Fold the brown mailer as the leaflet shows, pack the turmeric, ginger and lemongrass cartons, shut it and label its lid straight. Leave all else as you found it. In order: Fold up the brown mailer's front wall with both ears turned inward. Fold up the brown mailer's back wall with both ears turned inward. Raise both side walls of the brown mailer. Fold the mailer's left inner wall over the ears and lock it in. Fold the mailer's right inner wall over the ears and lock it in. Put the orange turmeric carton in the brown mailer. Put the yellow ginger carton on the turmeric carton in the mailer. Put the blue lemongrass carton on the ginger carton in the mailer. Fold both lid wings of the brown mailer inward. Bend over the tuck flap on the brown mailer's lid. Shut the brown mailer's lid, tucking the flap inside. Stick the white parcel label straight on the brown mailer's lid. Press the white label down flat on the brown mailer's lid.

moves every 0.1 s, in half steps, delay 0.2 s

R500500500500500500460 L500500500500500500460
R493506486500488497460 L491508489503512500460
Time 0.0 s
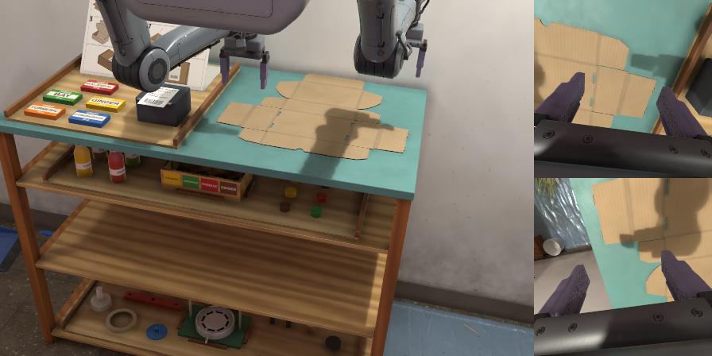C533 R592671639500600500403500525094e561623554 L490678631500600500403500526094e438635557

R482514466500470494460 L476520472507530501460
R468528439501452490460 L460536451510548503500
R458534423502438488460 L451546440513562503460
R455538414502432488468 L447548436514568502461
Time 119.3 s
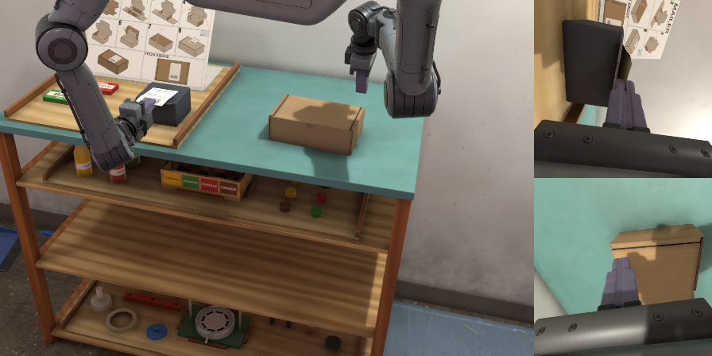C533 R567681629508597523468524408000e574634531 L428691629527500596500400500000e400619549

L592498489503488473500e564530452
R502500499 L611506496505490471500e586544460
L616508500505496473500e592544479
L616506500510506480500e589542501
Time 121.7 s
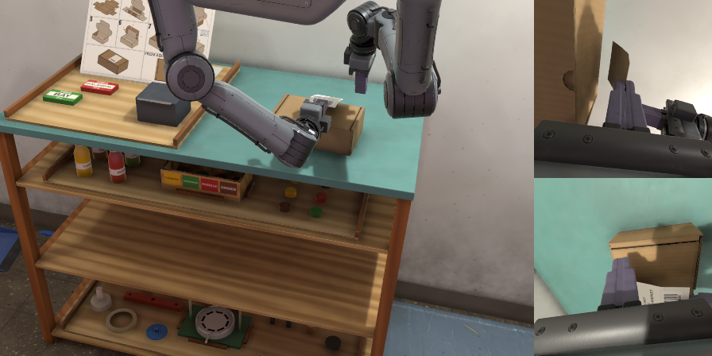C533 R567681629508597523467524409000e574634531 L542685620533500594500400500000e464634547

R425518547 L500530500475502509500
R439544538 L500518500483500506500
R461568522
R486558507
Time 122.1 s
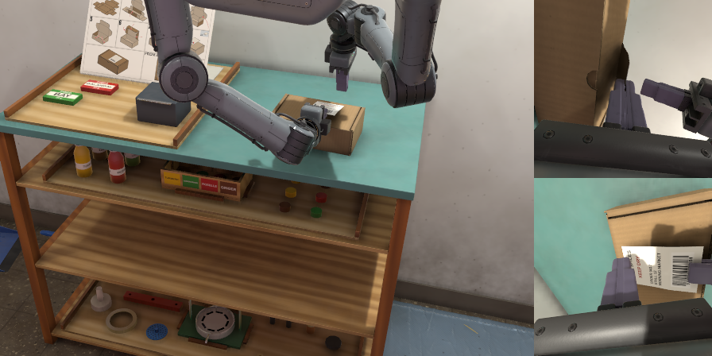C533 R554684638508597523467524409000e574631541 L542692620533516593506401515000e460635547

R498534501
R500524500
R500522500 L500500500500500500513
R500514500
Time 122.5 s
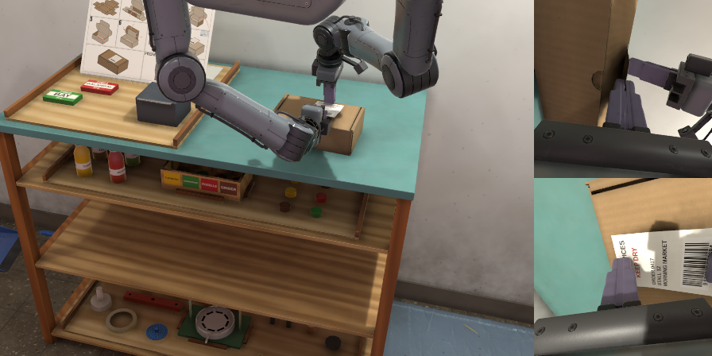C533 R549695641509597522467524409000e576629547 L542693620533519592507402518000e460635547

hold
hold
hold
hold
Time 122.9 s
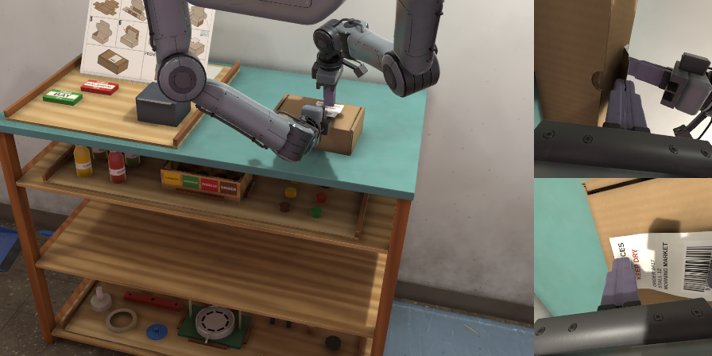C533 R549697641508597523467524409000e576628547 L542693620533519592506402518000e460635547

hold
hold
hold
hold
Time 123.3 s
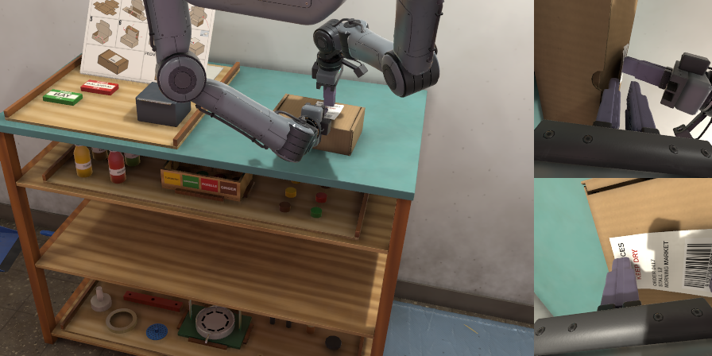C533 R549697641508597523467524409000e576628547 L542693620533519592507402518013e460635547

L496500499
hold
hold
hold
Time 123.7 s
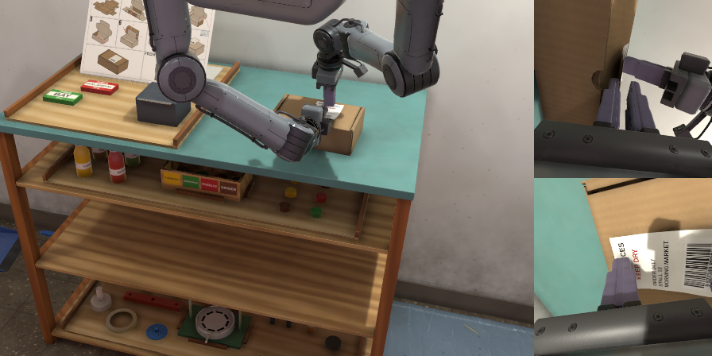C533 R549697641508597523467524409000e576628547 L542693619533519592506402518013e460635547

L494498489
L489496474
L484494461
L484490455500500500540
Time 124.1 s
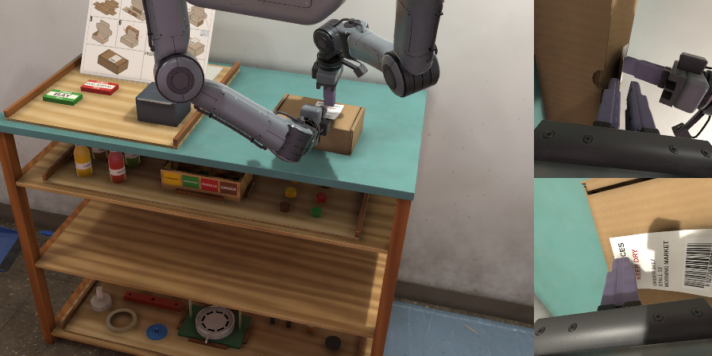C533 R549697641508597523467524409000e576628547 L541692618533519592506402518013e459635546

L478480444496500501540
R499510498 L475466435491500503540
R499496498 L474458431481500507540e439490466
R497482492 L475454435475500509540
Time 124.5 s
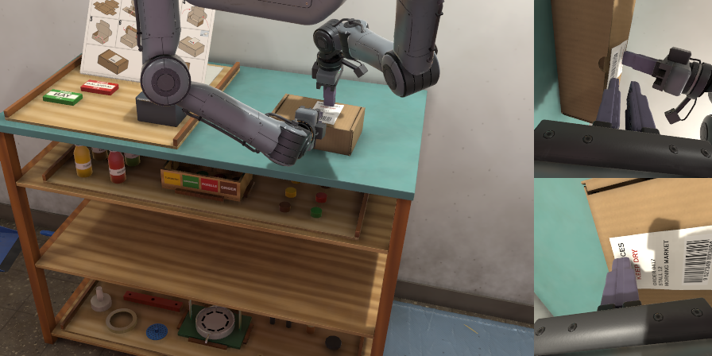C533 R549696641508597523467524409000e576628547 L537689606533522592507402521020e453634540

R488482466 L479460446475500509540
R482496441 L486470460481498507540
R486520452 L492484477491498503500
R495530485 L497496492496500501500
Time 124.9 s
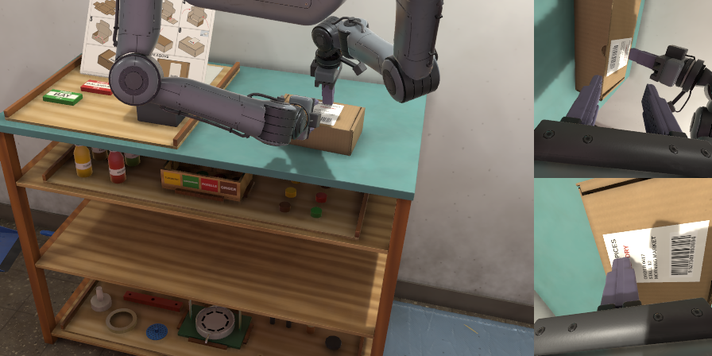C533 R547694636508597523467524409000e576630544 L532679593531540586513408538054e441631532

R501520502
hold
hold
hold
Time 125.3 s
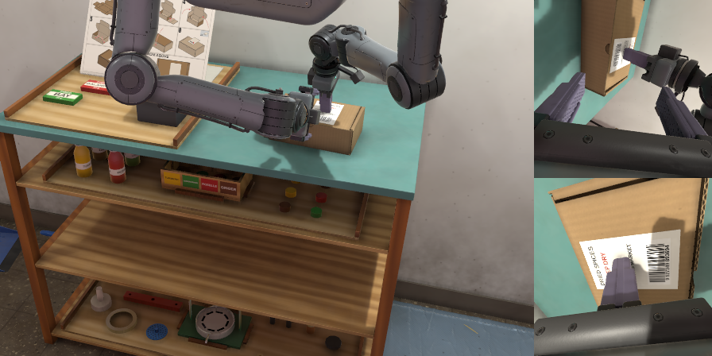C533 R545697632508597523468524409000e578631539 L531678591530543585514410540093e439630530

hold
R501508497
R501494497
R497480492
R486480467
R477496440
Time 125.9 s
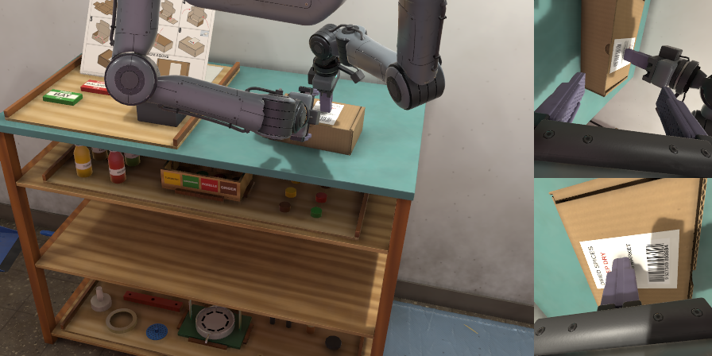C533 R546696631508597523467524409000e578631539 L531678591530543585514410540093e440630530

R486520452
R497532484 L500500500
R501520504
R500510500
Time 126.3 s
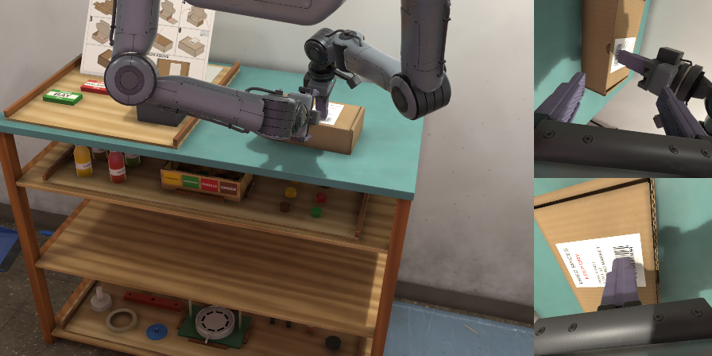C533 R542697622508597523467524409000e579633532 L531678591530543585514410540093e440630530

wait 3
R499508498
R499492498
R504478511
R525480572
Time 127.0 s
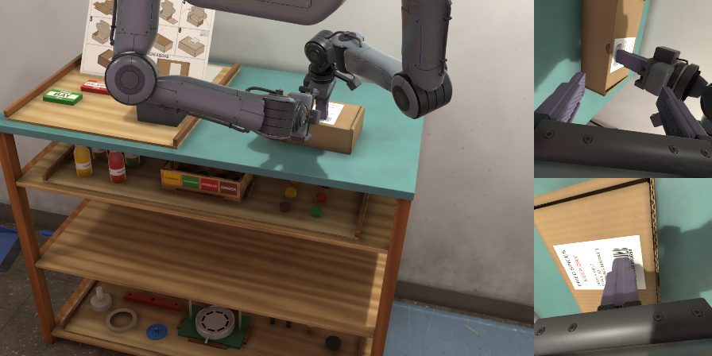C533 R542697623508597523467524409000e580633533 L531678592530543585514410540093e440630530

R545494624
R533510596
R510526530
R501524496
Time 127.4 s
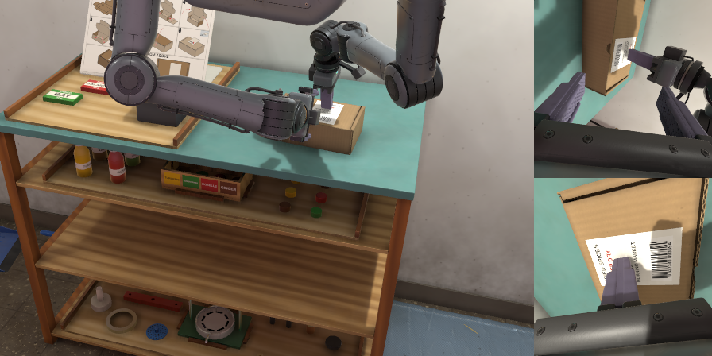C533 R548694637508597523467524409000e577630544 L531678591530543585514410540093e439630530

hold
hold
hold
hold
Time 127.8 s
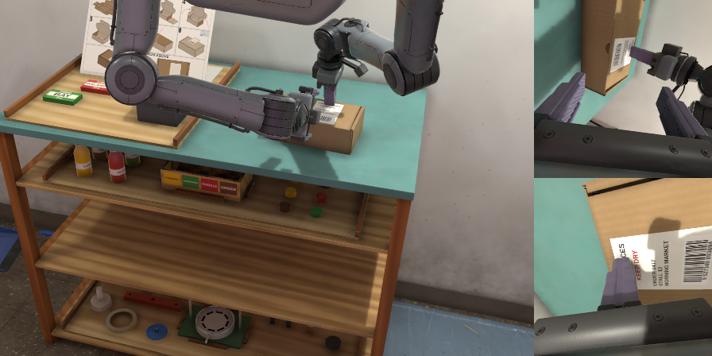C533 R549697642508597523467524409000e577628548 L531678592530543585514410540093e440630530

R498508494
R498494494
R498478494
R499478498
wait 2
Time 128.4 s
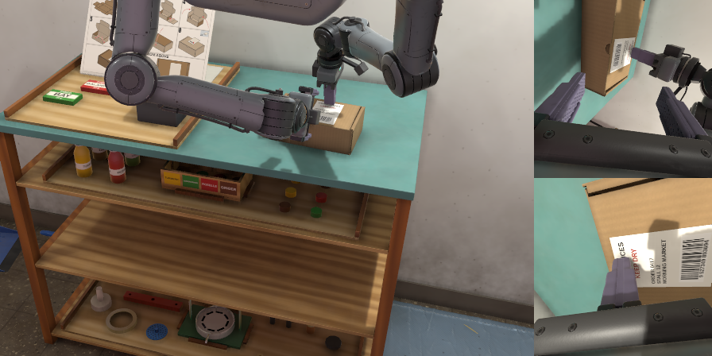C533 R549694641508597523467524409000e576629547 L531678591530543585514410540093e439630530

hold
hold
hold
L503500501
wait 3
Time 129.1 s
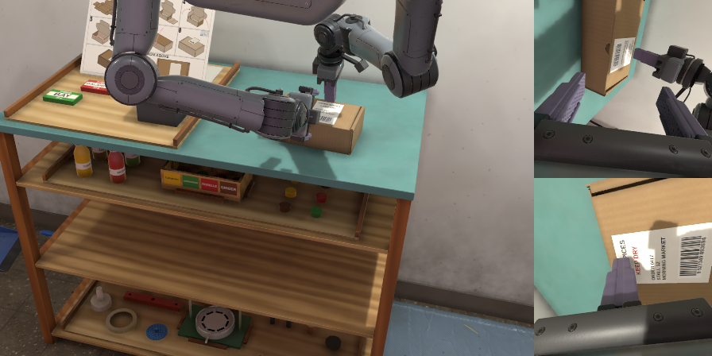C533 R549693641508597523467524409000e576629547 L531678592530543585514410540093e440630530

R506472498500500500540
R517446494500500500540
R549440483498500501540
R581448470496498501540
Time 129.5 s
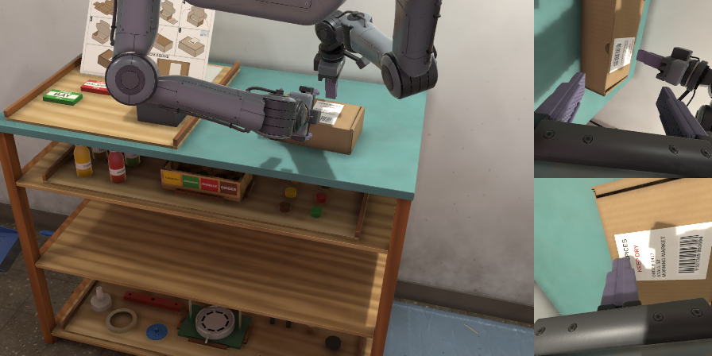C533 R550689641508597523467524409000e576629546 L531678592530543585514410540093e440630530

R599456463496500501540
R599462463496500501540
R584470469497500499540
R564478478497500499533
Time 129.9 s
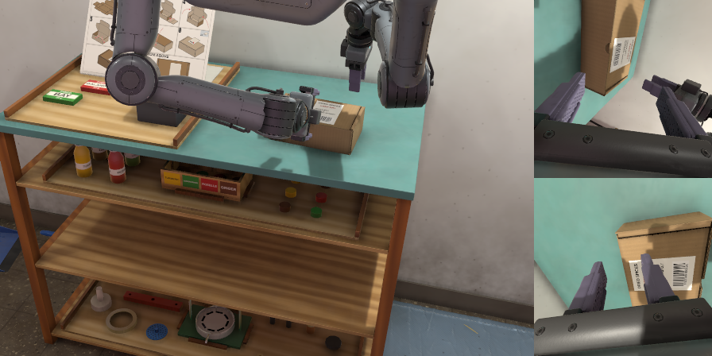C533 R568677634507598521467522408053e572632538 L531678592530543585514410540093e440630530

R536488488
hold
hold
hold
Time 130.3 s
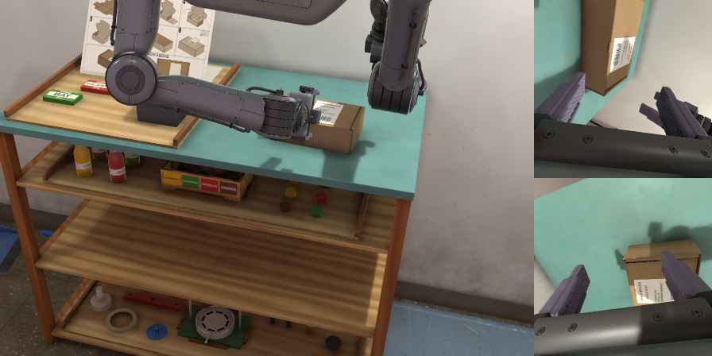C533 R580673630507598520468521408094e567633536 L531678592530543585514410540093e440630530

hold
hold
hold
hold
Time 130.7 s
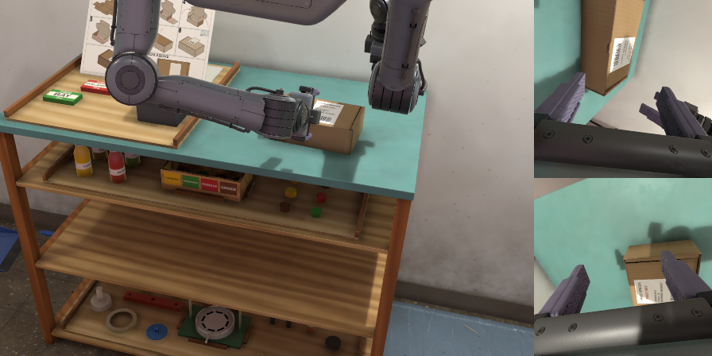C533 R579673630507598520468521408094e567633536 L531678592530543585514410540093e440630530

hold
hold
hold
hold
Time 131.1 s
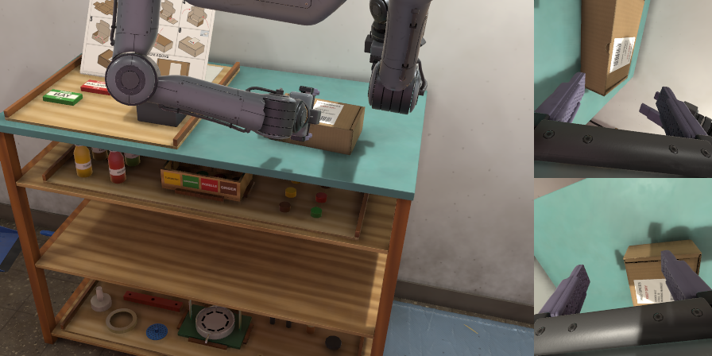C533 R579673630507598520468521408094e567633536 L531678592530543585514410540093e440630530

done
